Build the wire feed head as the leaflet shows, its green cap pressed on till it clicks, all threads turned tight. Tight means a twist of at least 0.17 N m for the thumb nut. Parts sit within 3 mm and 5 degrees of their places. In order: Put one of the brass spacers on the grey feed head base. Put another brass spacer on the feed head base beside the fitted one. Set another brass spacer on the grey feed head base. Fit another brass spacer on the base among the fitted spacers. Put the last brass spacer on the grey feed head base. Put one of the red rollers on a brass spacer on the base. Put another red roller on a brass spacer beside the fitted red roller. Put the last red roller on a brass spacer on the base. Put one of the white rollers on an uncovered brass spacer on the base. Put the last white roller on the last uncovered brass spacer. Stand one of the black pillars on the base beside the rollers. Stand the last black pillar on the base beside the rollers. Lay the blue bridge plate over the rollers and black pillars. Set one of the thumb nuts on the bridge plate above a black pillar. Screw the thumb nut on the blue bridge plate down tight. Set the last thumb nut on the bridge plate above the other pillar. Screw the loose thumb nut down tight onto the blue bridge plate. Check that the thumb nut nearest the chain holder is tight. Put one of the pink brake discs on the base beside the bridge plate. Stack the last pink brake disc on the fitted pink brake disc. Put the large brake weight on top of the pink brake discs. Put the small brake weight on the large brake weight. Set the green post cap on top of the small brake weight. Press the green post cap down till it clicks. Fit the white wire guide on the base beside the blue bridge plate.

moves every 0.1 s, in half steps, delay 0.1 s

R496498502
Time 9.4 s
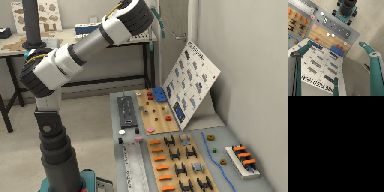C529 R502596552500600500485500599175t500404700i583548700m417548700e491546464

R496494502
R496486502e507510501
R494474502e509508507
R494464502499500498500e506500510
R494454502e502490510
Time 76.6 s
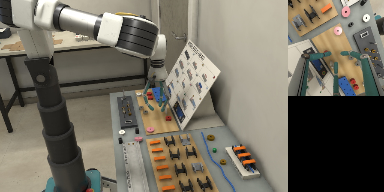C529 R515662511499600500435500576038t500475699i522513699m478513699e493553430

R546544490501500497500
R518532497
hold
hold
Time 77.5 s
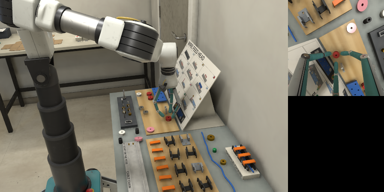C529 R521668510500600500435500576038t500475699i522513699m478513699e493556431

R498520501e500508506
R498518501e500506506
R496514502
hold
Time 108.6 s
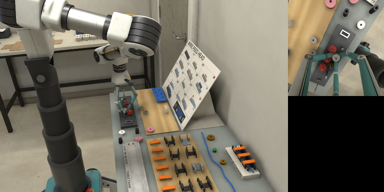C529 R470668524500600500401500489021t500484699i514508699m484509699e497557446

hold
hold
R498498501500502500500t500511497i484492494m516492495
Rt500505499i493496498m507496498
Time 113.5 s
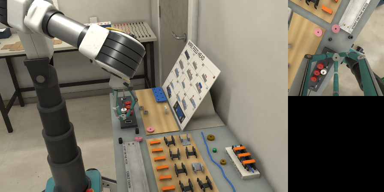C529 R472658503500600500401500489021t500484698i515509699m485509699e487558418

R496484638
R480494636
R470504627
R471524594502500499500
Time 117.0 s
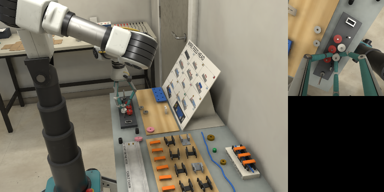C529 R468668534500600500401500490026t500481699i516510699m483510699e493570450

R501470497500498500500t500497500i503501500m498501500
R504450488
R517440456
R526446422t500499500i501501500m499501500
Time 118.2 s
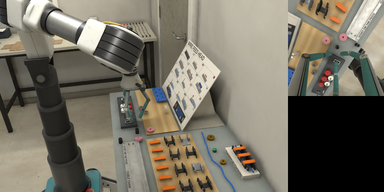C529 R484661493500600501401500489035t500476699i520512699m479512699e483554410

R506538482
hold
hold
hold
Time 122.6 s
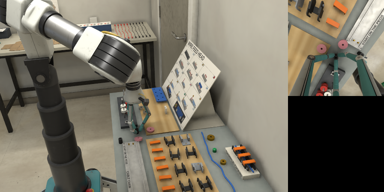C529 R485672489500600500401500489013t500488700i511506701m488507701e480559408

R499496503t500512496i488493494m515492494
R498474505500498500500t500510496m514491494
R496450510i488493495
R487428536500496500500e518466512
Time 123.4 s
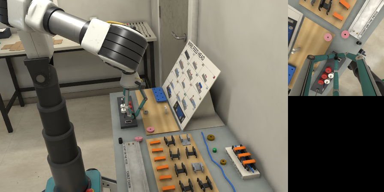C529 R481659501500600500401500484010t500490699i510506699m489506700e485554413

R456480624500492500500
R456482624500492500500i486493494
R455482622500492500500t500511496m517490492
R455488622500492500500i485493494
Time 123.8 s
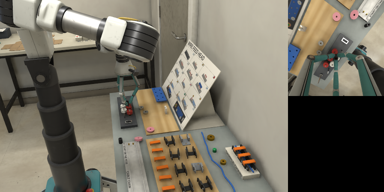C529 R474655522500600500402500480010t500490699i509506699m489506700e494558435

R457496617502492499500m518490492
R464510592i485492494
R476522562502496499500t500512496
R487520531
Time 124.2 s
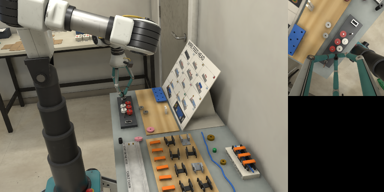C529 R467656542500600500403500475010t500490699i509506699m489506700e497562459

Ri484492493
Ri484491493m519489492
R498500501500500500500
hold
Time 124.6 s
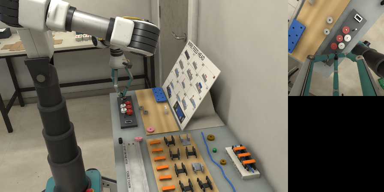C529 R466658544500600500403500475010t500490699i509506699m489506700e496564460

hold
R500498500502500506500
R504498498504500509500
R504502498
R500508500
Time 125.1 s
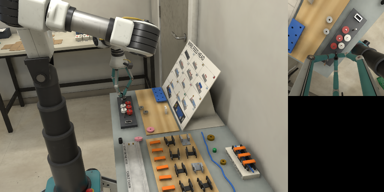C529 R467658544498600501403498475010t500490699i509506699m489506700e496564458

R498512501
R498514501
R498512501
R498512501
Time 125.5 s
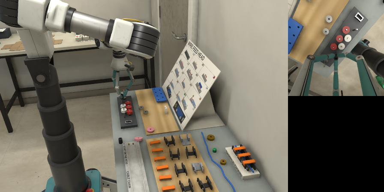C529 R467660543496600502403496475010t500490699i509506699m489506700e496565457

R497512503
R497512503
R499512503
R498514501t499512496i483492493m520489491
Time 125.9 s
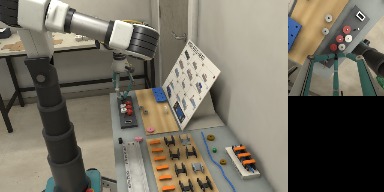C529 R467662543496600502403497475010t500490699i509506699m489506700e495566458

R498514501
R498512501
R498512501
R498512501
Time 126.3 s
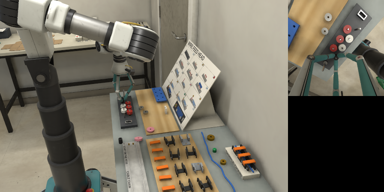C529 R467665543496600502403496475010t500490699i509506699m489506700e495567458

R498512501
R499512503
R499512503
R496512502
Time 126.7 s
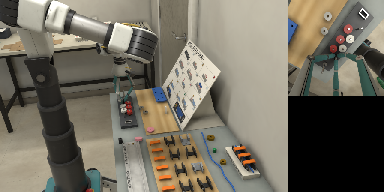C529 R467667543496600502403497475010t500490699i509506699m489506700e494569458

R496508502
hold
hold
Rt499509497i488494495m516492493
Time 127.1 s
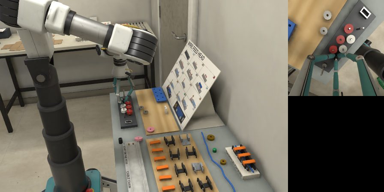C529 R467669543496600502403497475010t500490699i509506699m489506700e494570458

R499498503500502500500t500503499i496498499m505497498
Rt500499500i501500500m499500500
Ri501501500m499500500
R498496501t500498500i501501500m499501500e504492498
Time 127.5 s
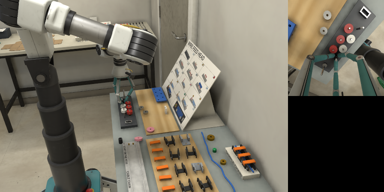C529 R467668544496600502403496476013t500488699i511507699m487507700e494570458

R498490501t500498500i502501500m498501500
R497470497t500494500i505502500m496503500
R497448488t500493500i505502500
R500438457500502500500i504502500
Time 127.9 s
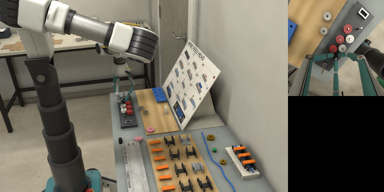C529 R467666543496600502403497476021t500484699i514509699m484509700e495568458

R500442422497504499500
R500462390497506499500
R499480375497506499500
R500494368497506499500
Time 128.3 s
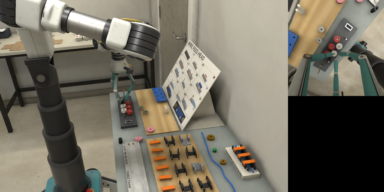C529 R467657529497600502402497478027t500480699i517510699m483510700e496562446

R500496368497506499500
R500498368499506498500
R499498377499506498500
R498498410
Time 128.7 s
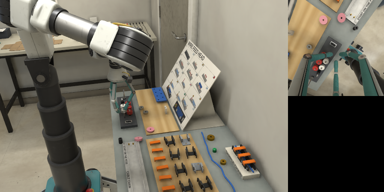C529 R468657505498600502402498482027t500480699i517510699m483510700e489558422

R498498449497504499500
R499498477
R498500486
R498500486
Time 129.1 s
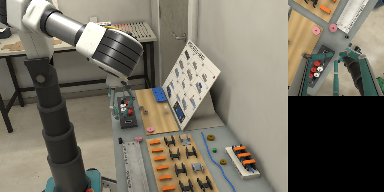C529 R468657495498600501401498484027t500480699i517510699m483510700e482556409

R498498484
R498498484
hold
R496498500502500499500e465540473
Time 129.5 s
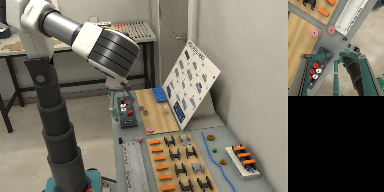C529 R468657492498600501401498484027t500480699i517510699m483510700e480555406

R496498502e438582459
R497500486e412602450
R501498476499500498500e400604452
R503496486499498498500e397612471
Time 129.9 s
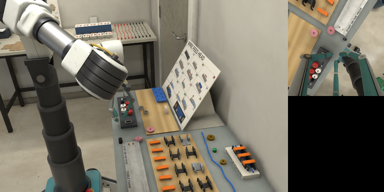C529 R468657491498600502401498484027t500480699i517510699m483510700e472566401

R502496495501498497500e391620486
R501498487499502498500e379620495
R497508456497506499500e374588483
R498526421495508498500e391524450
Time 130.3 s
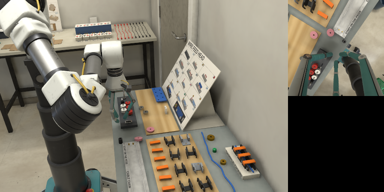C529 R468656488498600502401499484027t500480699i517510699m483510700e454587398

R498542412497508497500e418476432
R501552433e448466446
R498548464499504498500
R497530488
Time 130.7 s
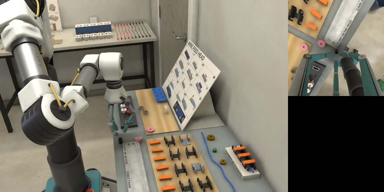C529 R468665474499600500401499488027t500480699i517510699m483510700e437588389

hold
hold
hold
R500506504
R500514504
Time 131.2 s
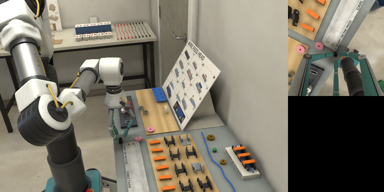C529 R468667474499600500401499488027t500480699i517510699m483510700e436589389

R500522504
R497524503
R496520502
R496514502
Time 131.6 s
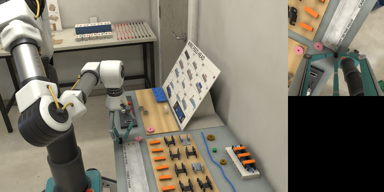C529 R469670474499600500401499489027t500480699i517510699m483510700e436590390

R498508501
hold
hold
hold
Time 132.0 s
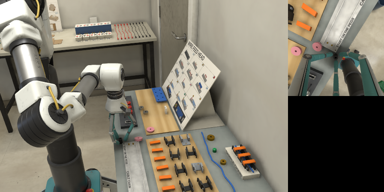C529 R468672474499600500401499488027t500480699i517510699m483510700e436590390

Rt500502500i498498500m503498499
Rt500504500i496497500m505497499
Rt500504500m505497500
Rt500504500i496498500m504498500
Rt500504500i496498500m504498500
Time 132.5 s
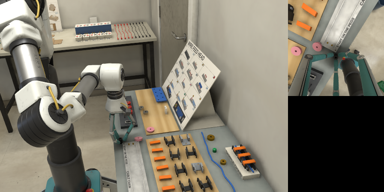C529 R468672474499600500401499488017t500484699i513507699m487507699e436590390

Rt500504500i496498500m504497500
Rt500504500i496497500m504497500
Rt500504499i494497498m506497498
Rt500509496i488493494m512493494
Rt500513494i482490491m517490491
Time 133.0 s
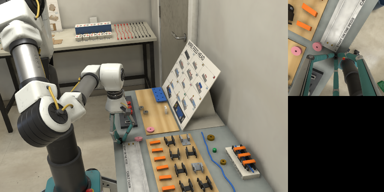C529 R468672474499600500401499488011t500487700i510506700m490506700e436590390

R499494503t500513495i483490492m516490492
R499474507i485491493m515490493
R499450520499502498500
R502436551499504498500
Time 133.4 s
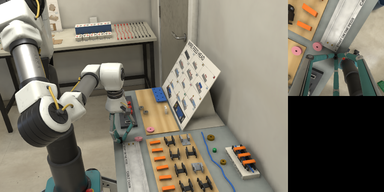C529 R468671474499600500401499489010t500488698i509506699m491506699e436590390

R502436588
R504450615498506501500
R505462628498506501500
R504470632500506500500e567554622
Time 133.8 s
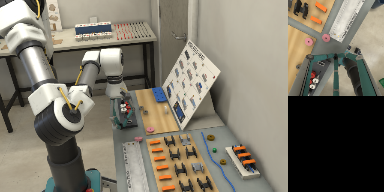C529 R469661486500600500400500491010t500488698i509506699m491506699e443597400

R504476630500506500500e580524612
R503488607e579498587
R502500579499504498500i485490494e566486560
R499504544e537486528
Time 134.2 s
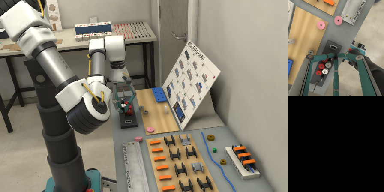C529 R470657509500600500400500495010t500488698i509506699m491506699e457604422

hold
R498498505m514489494
hold
hold
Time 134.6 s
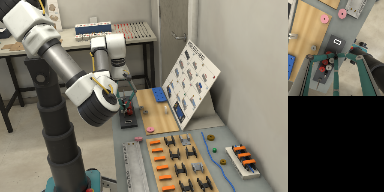C529 R471658514501600499400501496010t500488698i509506699m491506699e462603426

hold
hold
R496500500e509488490
R496504500e515482489
R496508502t500512496i485489493e515480489
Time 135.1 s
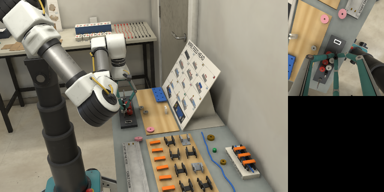C529 R471658514501600500400501496010t500488698i509506699m491506699e463601425

R497512503e507488491
R498512501
R498512501
R498512501
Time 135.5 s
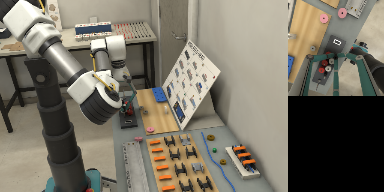C529 R470660514501600499400501496010t500488698i509505699m491506699e464600425

R496512502
R496512502
R499512503
R499512503
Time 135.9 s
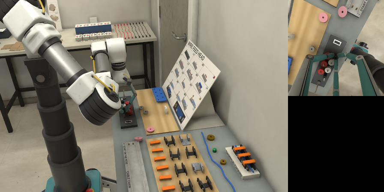C529 R470662514500600500400500496010t500488698i509505699m491506699e463600424

R499512503
R496512502i486489493m514488493
R498512501
R498512501
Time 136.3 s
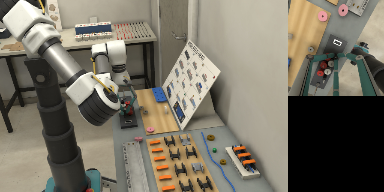C529 R470665514500600500400500495010t500487699i509505699m491505699e463601424

R498512501
R499512503
R499512503
R499512503
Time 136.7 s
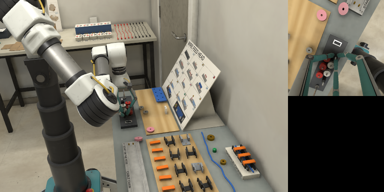C529 R470667514500600500400500496010t500487699i509505699m491505699e462601424

R498508501
hold
hold
R498498501500502500500t500510497i490492495m510492495
Rt500503499i496497499m504497499
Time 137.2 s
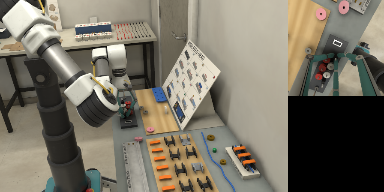C529 R470669514501600500400501496010t500487699i509505699m491505699e462602424

Rt500499500i501500500m499500500
Rt500499500i501501500m499501500
R498496501t500498500i501501500m499501500
R499492503t500498500i502501500m498501500
